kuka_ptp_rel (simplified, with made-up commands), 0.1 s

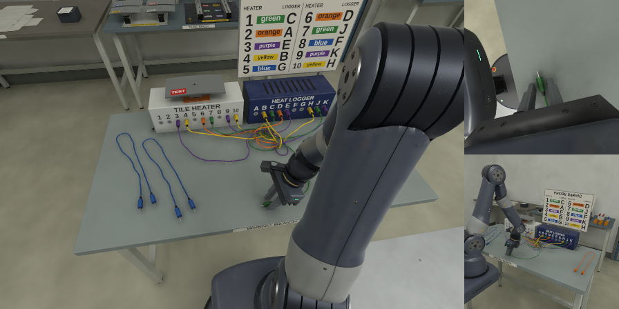R joints 21 26 121 27 46 -135, 328 -14 20, -2 35 -94, 100 5 0, 25. Torso joints 447. Base. Head -9 50. Camera 16 160 648, 63 -11 -77, -15 -99 1

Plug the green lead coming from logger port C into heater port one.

PTP_REL {A1 0.04, A2 0.11, A3 -0.06, A4 0.01, A5 -0.03, A6 -0.05}
